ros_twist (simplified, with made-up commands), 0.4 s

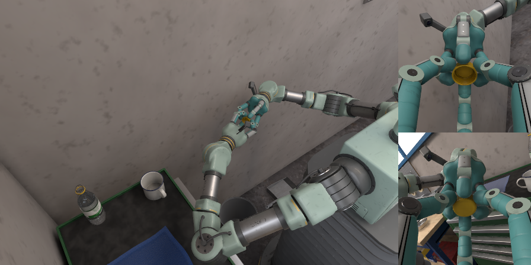R 464 150 213, -42 89 17, 39 35 -85, 27, tips 0 -20 146, 18 11 146, -20 12 147. L 459 159 213, 42 -89 -18, -91 -42 0, 26, tips 0 21 147, 18 -10 147, -19 -11 146. Camera -119 718 1041, 57 -34 -75, -56 -83 -4

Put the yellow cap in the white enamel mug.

right_twist: {linear: {x: 0.000, y: 0.000, z: 0.000}, angular: {x: 0.00, y: 0.00, z: 0.00}}
right_gripper: {position: 0.043}
right_thumb: {thumb_x: 0.000, thumb_y: -0.029, thumb_z: 0.001}
right_index: {index_x: 0.025, index_y: 0.016, index_z: 0.001}
right_middle: {middle_x: -0.025, middle_y: 0.014, middle_z: -0.003}
left_twist: {linear: {x: 0.000, y: 0.000, z: 0.000}, angular: {x: 0.00, y: 0.00, z: 0.00}}
left_gripper: {position: 0.011}
left_thumb: {thumb_x: 0.000, thumb_y: 0.000, thumb_z: 0.000}
left_index: {index_x: 0.000, index_y: 0.000, index_z: 0.000}
left_middle: {middle_x: 0.000, middle_y: 0.000, middle_z: 0.000}
